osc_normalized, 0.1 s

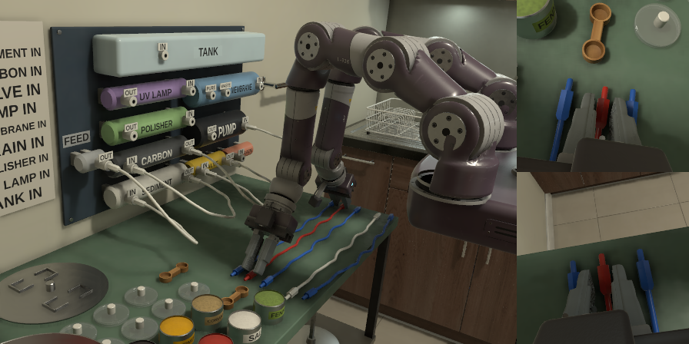R 398 -209 885, -1 -66 -75, -100 0 1, 21. L 397 256 885, 1 64 -77, 100 0 1, 18. Base. Camera -69 1041 1398, 49 -81 -32, -85 -53 6

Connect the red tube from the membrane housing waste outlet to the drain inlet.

[-0.004, 0.004, -0.017, 0.000, 0.000, 0.000, 0.56, -0.003, 0.000, -0.013, 0.000, 0.000, 0.000, 0.62, 0.000, 0.000, 0.000]
